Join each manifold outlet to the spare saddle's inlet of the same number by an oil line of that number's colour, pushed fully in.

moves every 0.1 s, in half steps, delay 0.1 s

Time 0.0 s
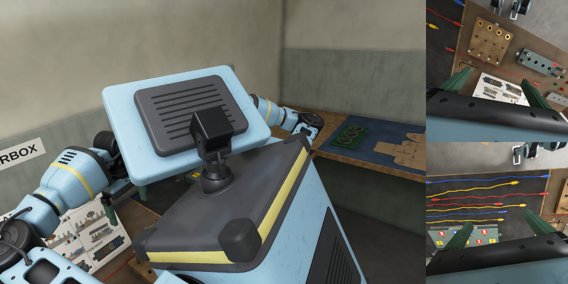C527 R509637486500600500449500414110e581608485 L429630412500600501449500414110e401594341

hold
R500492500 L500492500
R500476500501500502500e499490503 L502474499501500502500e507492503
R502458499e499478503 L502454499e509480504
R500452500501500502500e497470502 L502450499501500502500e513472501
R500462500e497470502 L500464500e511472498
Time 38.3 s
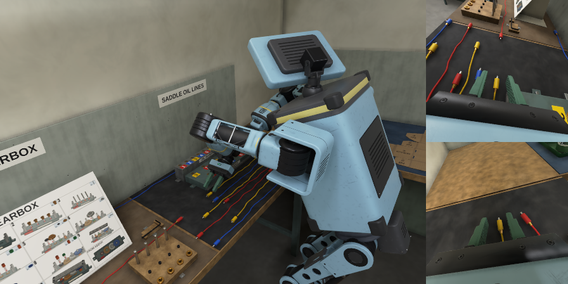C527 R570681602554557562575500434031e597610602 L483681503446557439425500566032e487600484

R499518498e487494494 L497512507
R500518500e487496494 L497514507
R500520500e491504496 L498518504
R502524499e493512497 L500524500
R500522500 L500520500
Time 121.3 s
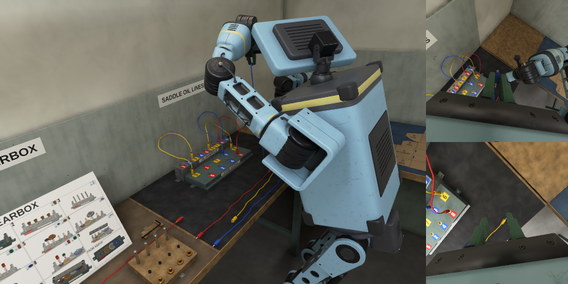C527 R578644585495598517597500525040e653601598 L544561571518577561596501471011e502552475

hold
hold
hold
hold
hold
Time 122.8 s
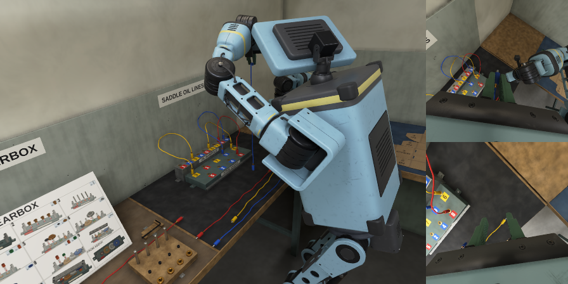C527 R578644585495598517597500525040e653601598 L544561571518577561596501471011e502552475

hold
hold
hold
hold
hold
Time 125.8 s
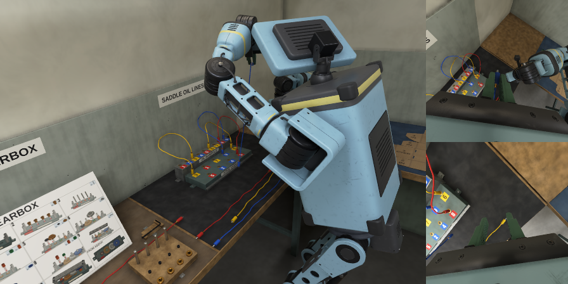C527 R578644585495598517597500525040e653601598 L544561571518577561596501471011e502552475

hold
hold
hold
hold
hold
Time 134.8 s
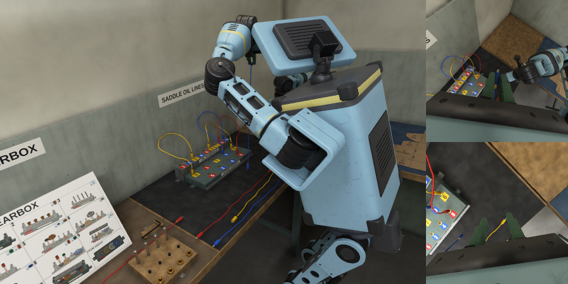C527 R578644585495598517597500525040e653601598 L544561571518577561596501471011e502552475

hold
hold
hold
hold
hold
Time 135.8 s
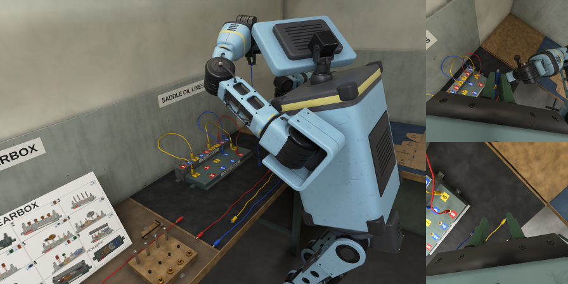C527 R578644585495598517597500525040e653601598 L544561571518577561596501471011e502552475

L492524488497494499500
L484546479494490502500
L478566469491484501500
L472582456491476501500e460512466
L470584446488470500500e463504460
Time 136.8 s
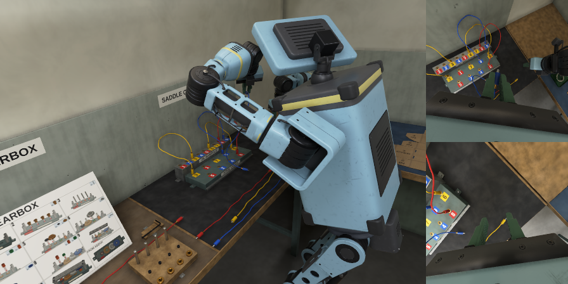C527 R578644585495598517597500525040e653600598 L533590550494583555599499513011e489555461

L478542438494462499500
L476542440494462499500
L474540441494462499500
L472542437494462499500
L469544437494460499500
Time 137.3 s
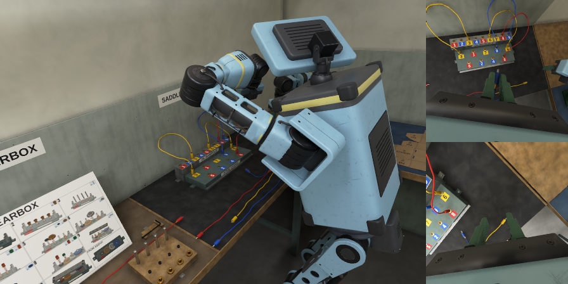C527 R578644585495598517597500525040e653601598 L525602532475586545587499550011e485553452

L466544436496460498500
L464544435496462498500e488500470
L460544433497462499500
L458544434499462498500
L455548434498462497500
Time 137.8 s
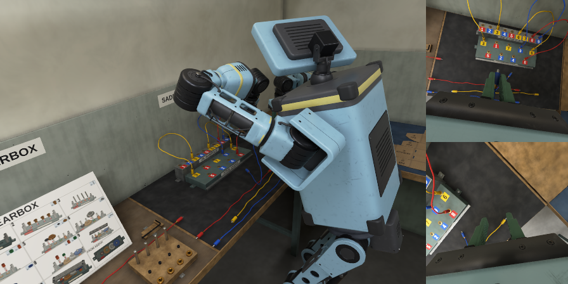C527 R578644585495598517597500525040e653601598 L516613517464587533566499575011e482554445

L455546434498462497500
L455546434498462497500
L455546434499462498500e480522458
L455544434497462499500e483520459
L457544432499462498500e484524456
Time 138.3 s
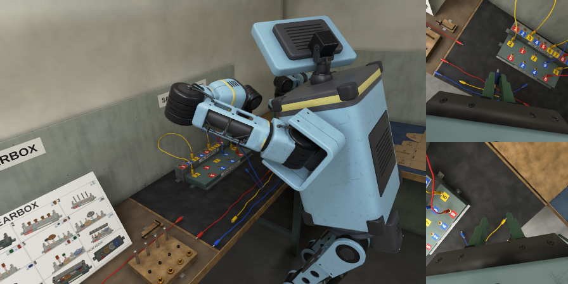C527 R578644585495598517597500525040e653601598 L503627497456588517533498594011e475561432

L457544432498462497500e485526450
L457544432498462497500e487530449
L457546432498462497500
L457546432499462498500
L459548431499462498500
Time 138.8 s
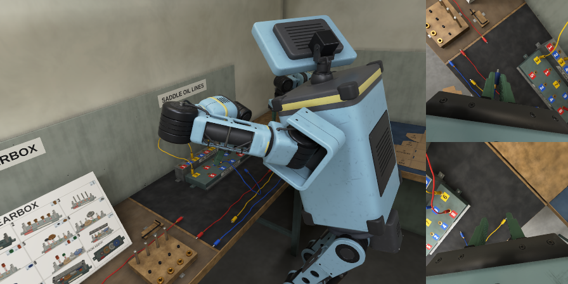C527 R578644585495598517597500525040e653600598 L491639479456590500498499600011e471570418

L461544435499462498500
L462538441499466498500
L468534449499470498500
L477524465499480498500
L489514479497488499500
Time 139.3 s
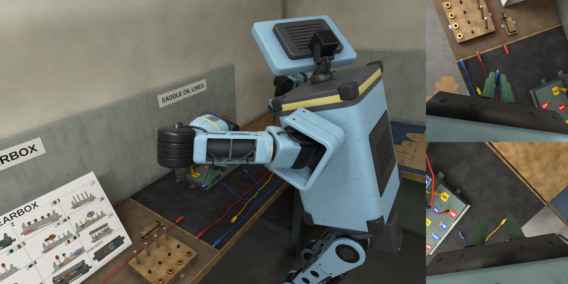C527 R578644585495598517597500525040e653600598 L482649464460591487469500595011e471579404

L495506492
L499502498500498500500e501496502
Le501494502
hold
hold
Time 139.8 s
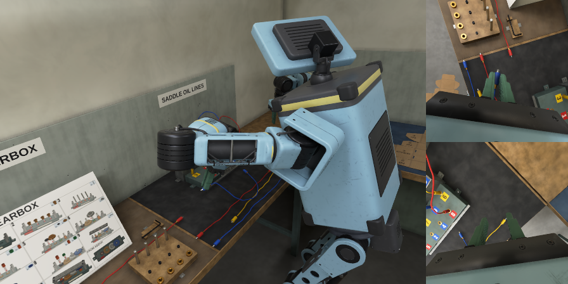C527 R578644585495598517597500525040e653601598 L481650463460591486467500594011e471579403

hold
hold
R494504494503500501500
R484510486507498503500
R468520473512496504500
R452528462518496505500
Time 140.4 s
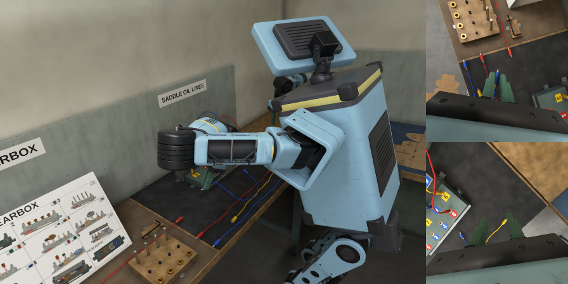C527 R576645584494598519597501526040e651602599 L481650463460591486467500594011e471579403

R440536450524496508500
R430540442527494509500e391536500
R427542437528494511500e378520495
R427542437528494511500e371498487
R428542439528492511500e363484478
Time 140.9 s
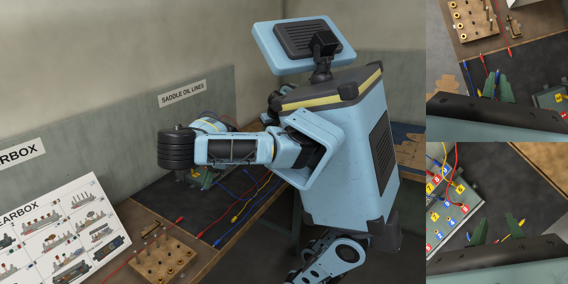C527 R558656568485590542595502531040e619609598 L481650463460591486467500594011e471578404

R428540439528492511500e359474464
R430542438527494509500e357474446
R428538439528494511500e358470429
R431544440528492511500e364474413
R437548445527492509500e380484404
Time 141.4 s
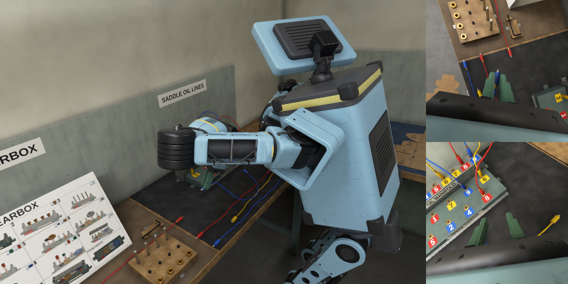C527 R539667552474574562593501537040e581602582 L481650463460591486467500594011e471579403

R453552459525494510500e413510415
R471558476523494509500e447536434 L500500500
R486546490516496506500
R495530496508498502500
R499514498503498501500
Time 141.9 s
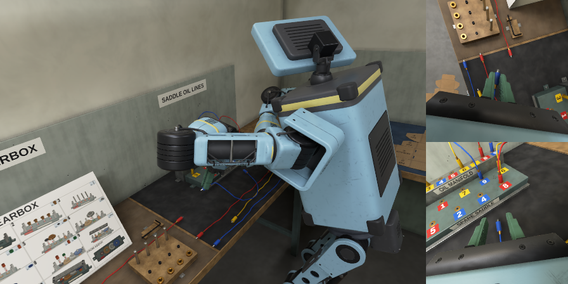C527 R530680545466557574591500542040e567608567 L481650463460591486467500594011e471579403

hold
hold
hold
R500508500500500500490
R500514500500500500481
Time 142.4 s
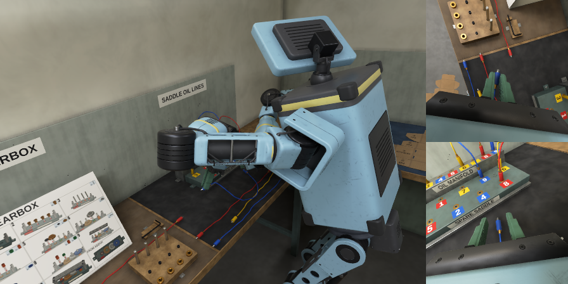C527 R529681545465557574590500543039e567608567 L481650463460591486467500594011e471579403

R497520499
R497520499500502500500
R497522499
R500524500
R500522500
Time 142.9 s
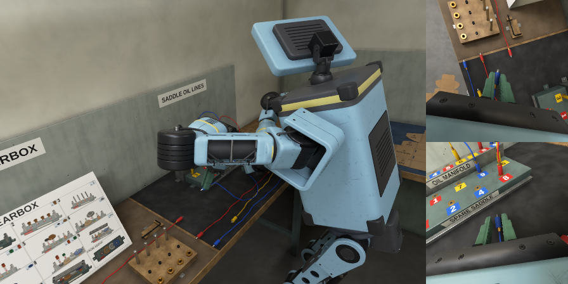C527 R529686545466557575591500542021e566612565 L481650463460591486467500594011e471579403

R500518500
R500510500
hold
hold
R500500500500500500479
hold
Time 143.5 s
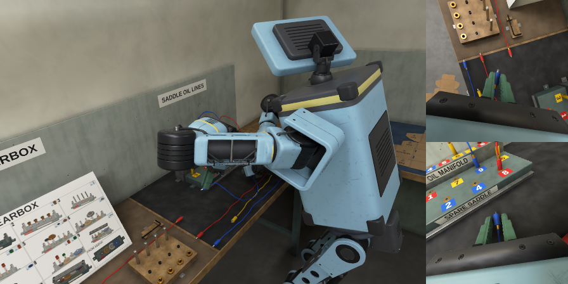C527 R529689545466557575591500542020e567614564 L481650463460591486467500594011e471579403

hold
hold
R500496500
R501486497
R504474491496500498500
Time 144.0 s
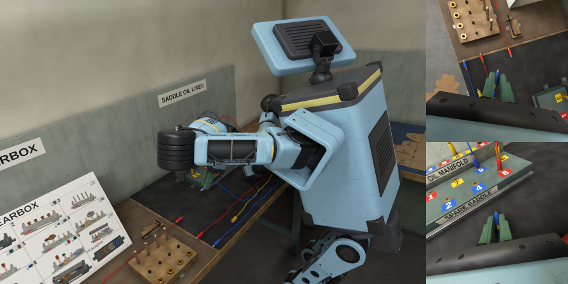C527 R529688545466557575591500542011e566613565 L481650463460591486467500594011e471579403

R508462483491500496500
R510460479484500494500
R511466476483500492500
R509474480483500492500
R506484487487500494500
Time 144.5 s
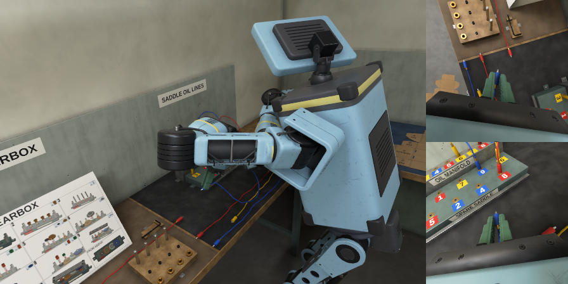C527 R532679539469568567591500542011e568607569 L481650463460591486467500594011e471579403

R503490493493500497500
hold
hold
hold
R504498502498504501500 L500500500500498500500
R507496507497508499500e503492505 L499502503500496500500
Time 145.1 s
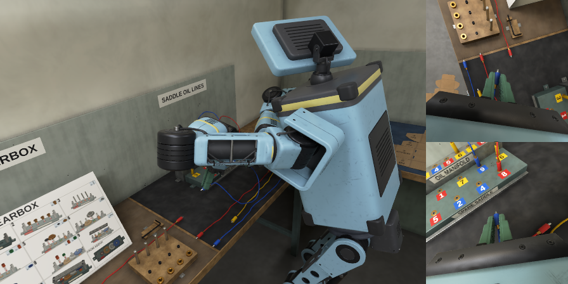C527 R532678538470570565591500542011e569607570 L481650463460591486467500594011e471579403

R514490515494516499500e503478508 L499504506500492500500
R519486523493524500500e505466511 L497504507500488500500
R524482527491530501500e507456515 L498504508500484500500
R528478529489534502500e516460521 L498504508500482500500
R531478530488536500500e523470528 L498508508500480500500
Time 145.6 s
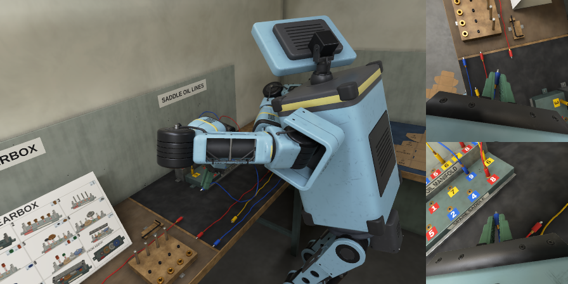C527 R537674544483574565597503523011e571598574 L480651465462591482457500590011e470578408

R530476533488536500500e523464525 L498508508500480500500
R529476531488536500500e527468528 L498506508500482500500
R528476529488536500500e534480531 L498504508500482500500
R528480529488536500500e538490533 L499506510500482500500
R529478531489536502500e539488532 L498506511498482501500
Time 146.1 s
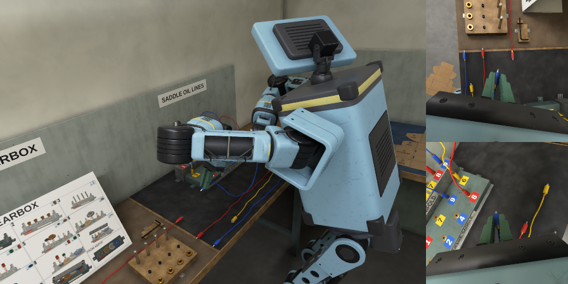C527 R544669551502580559600504492011e577592580 L480652466465591476443500582011e470579412

R528478529489536502500e536470527 L498506508498480501500
R527476528488536500500e536464522 L498506508500480500500
R526474526488536500500e539474525 L499504510503480501500
R523476521488534503500 L503504512503478501500
R517478513484534505500 L508500516506474501500
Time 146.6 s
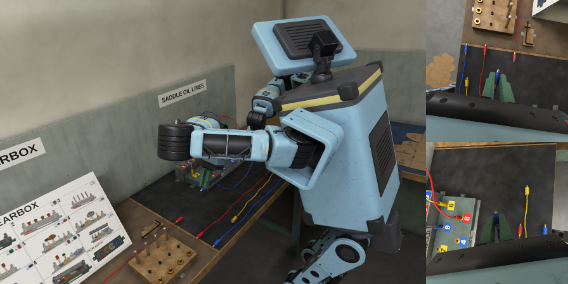C527 R552662559520587546590502456011e590586589 L480654469471591470427499569011e469580418

R509474504484532508500 L513492520510470501500
R502478492486526511500 L518488521514466500500
R494478483487522513500 L521486522514466500500
R492480479485520514500 L523484521515466502500
R490480480484520512500 L523484521517466501500
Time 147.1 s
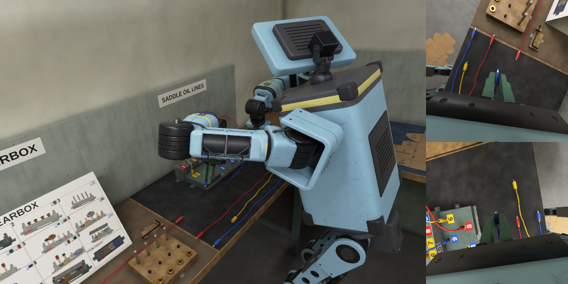C527 R553656559522593529577503436011e597585593 L484652474478593472412493547011e469580420

R492480479484520512500 L522484524517466501500e502492503
R491480478485520514500 L522484524517466501500e503488505
R489480479485520514500 L522484524515468502500
R490480480485520514500e523508509 L522484524514468500500
R490478480484520515500e523512509 L521484522516466499500
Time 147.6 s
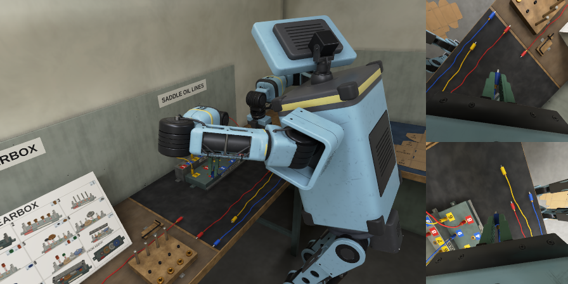C527 R551651553513598512563501422011e602584595 L490648480484597481402487516011e469578421

R489478479484520515500 L519484523517466501500
R489480479485520514500 L521484522515466502500
R489478479485520514500 L522482524515466502500
R490478480485520514500 L522484524517466501500
R488478481485520514500 L521484525517466501500
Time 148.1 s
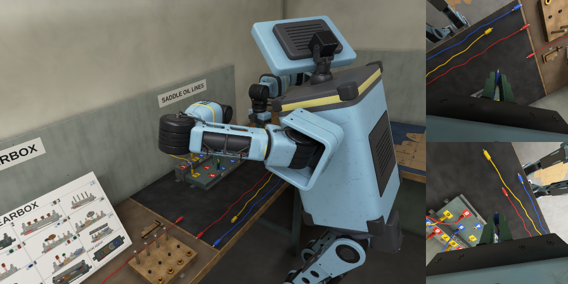C527 R548645547501600497547497412011e608586597 L496643487488599491402486483011e470577422

R487480483485520514500 L516484533517466501500
R484480489485520514500 L511484543515468502500e504486526
R477482501486520516500 L500486564517468504500e506484539
R469484510486520516500 L490488585519470504500e507492552
R466492521490518514500 L480494598517476504500e509496563
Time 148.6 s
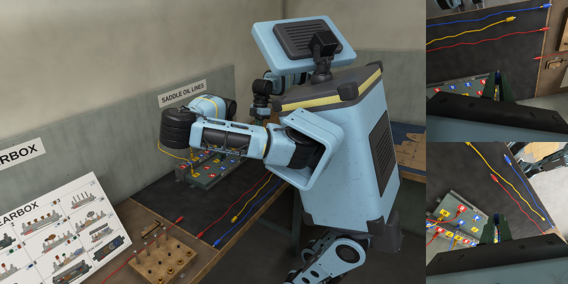C527 R543639544484597484529489405011e614587599 L499638500486599504414490449011e471574431

R463498528493514511500 L469498605514480503500
R464498532495512510500 L466498607512484504500
R465500534496512509500 L464498608513486506500
R465500534496512509500 L463498606511488507500
R467502533495512510500 L463498606510488505500e526506571
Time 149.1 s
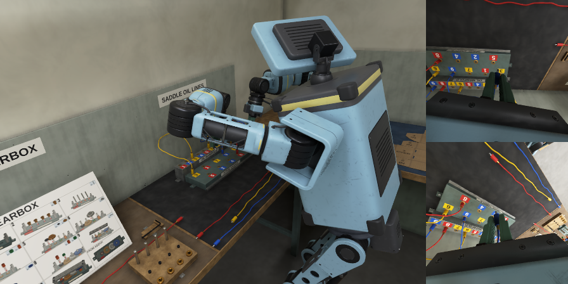C527 R534638551473594481518486403011e616589599 L492638525482598513424495435011e474575446

R467502533495512510500 L463500606512488504500
R465502534496512509500e503502501 L463500606513488506500
R464512532498512511500 L464508601513490509500
R463524528501510513500 L465518594513490509500
R465548520504508514500 L466536574514494510500
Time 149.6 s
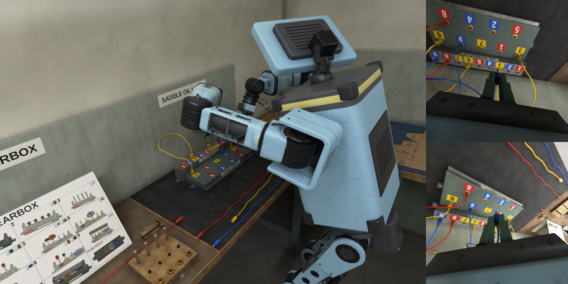C527 R524641561461590482508483402011e617593600 L481638556475595521433498426011e484580470

R466562514507504515500 L469548553513496513500
R471570507509502514500 L474554531513498513500e508526516
R475568502510500512500 L479554518512500511500
R478568500509500511500 L481552512510502512500
R479568501509500511500e486532492 L483552513510500512500
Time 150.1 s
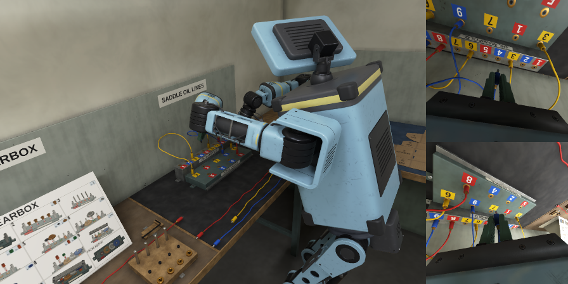C527 R516657563450586489507492401011e614603598 L474651567465588531435500424011e487588474

R478568502509502511500e486532492 L484552515509500511500
R479562501509500511500 L484548512509500511500
R484548501508500509500 L489538509507500507500
R491530501506500506500 L493522507503500505500
R496514500 L495510503502500503500
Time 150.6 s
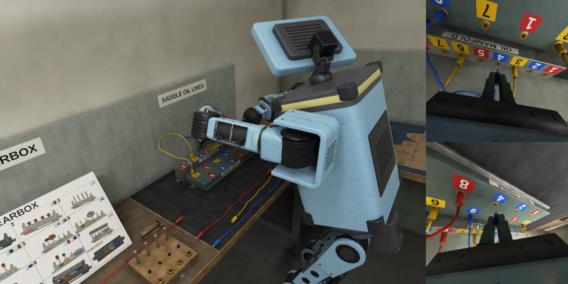C527 R511672564443582495508499400011e611610597 L471662570458583537435500424011e488595476

hold
R500500500
hold
L500502500
R500508500 L497510502
R500516500499500503500 L496518505
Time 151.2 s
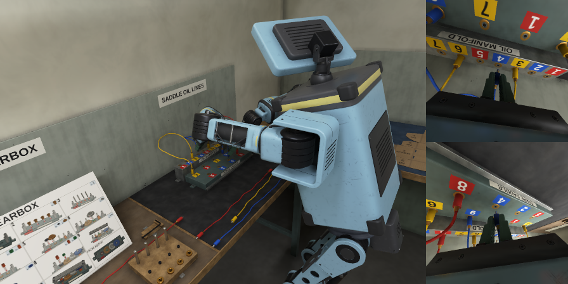C527 R510674564443582496508501400011e611612596 L470664570456582538435500424011e488596476

R499518498 L498520504
R498514501 L499514503
R498512501 L500512500
R500514500 L502516499
R503520501501500497500 L502524496497500499500e506508506
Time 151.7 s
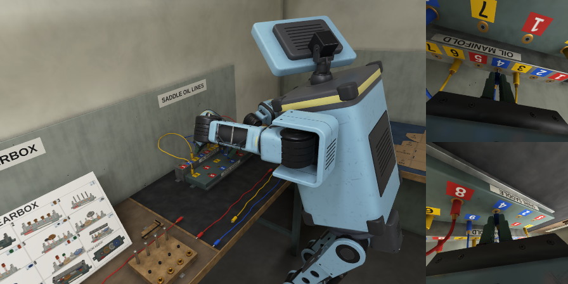C527 R510678564442581496508500400011e611614596 L469668571456582538435500424011e489599477

R506530501501502494500 L503536493495500496500e506512506
R507538500502502492500 L503548493493500493500
R510544501500500488500 L504552491492500491500
L500544493
hold
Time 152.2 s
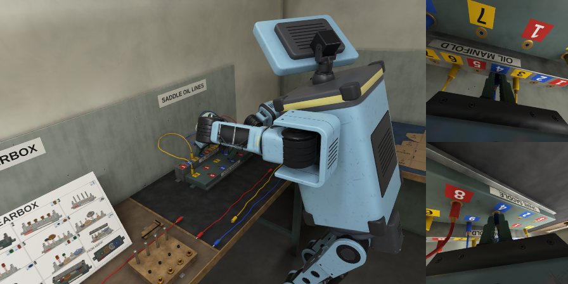C527 R510679563440580497507502400011e611615595 L470670571456582538435501424012e490600478

hold
R508540502
hold
R508540502
R510542501
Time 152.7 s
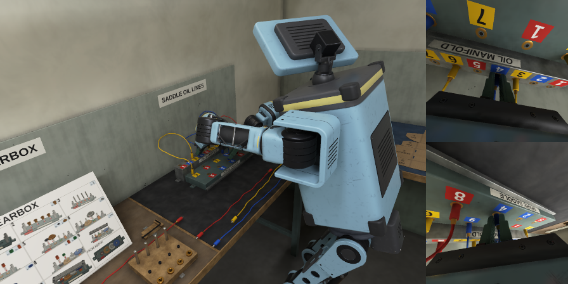C527 R510680563441580497508502400011e611615595 L470671571456581538435501424012e490600478

R514542500
R518542503
hold
hold
R508542502
R502542499
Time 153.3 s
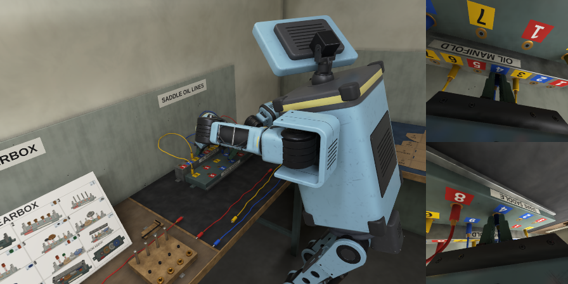C527 R510680563440580497508502400011e611616595 L470671571457581538435501424012e490600477

R500542500
hold
R506540501
R510540501
hold
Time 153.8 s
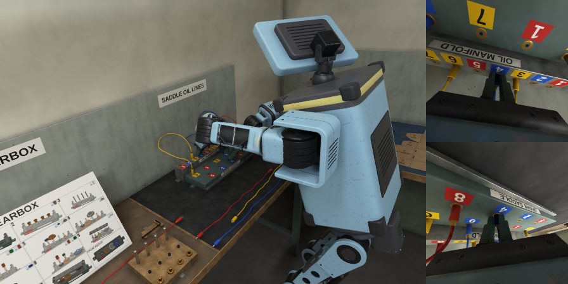C527 R510680563441581497507502400011e611616595 L470671571456582538435501424012e490600477

hold
R506520501498500494500e496496500 L498518497495500496500
R503504501498500497500 L499502498497500499500
R502500499499500498500 L499498498
R502500499499500498517 L499498498498498501517
